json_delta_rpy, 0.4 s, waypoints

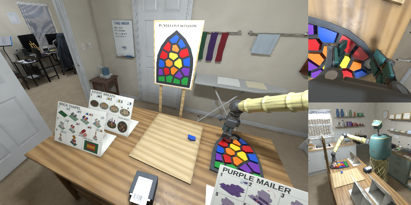R 767 -513 947, 0 0 -100, 87 -50 0, 75. Base. Head 0 33. Camera 139 -2 1626, 83 0 -55, 0 -100 0

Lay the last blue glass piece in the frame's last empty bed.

{"arm": {"position": {"x": 6.1, "y": 46.6, "z": 0.4}, "rotation": {"roll": 0.0, "pitch": 0.2, "yaw": -32.9}}, "base": {"forward": 0.0, "left": 0.2, "turn_left": 0.0}, "head": {"pan": 0.1, "tilt": 0.0}}
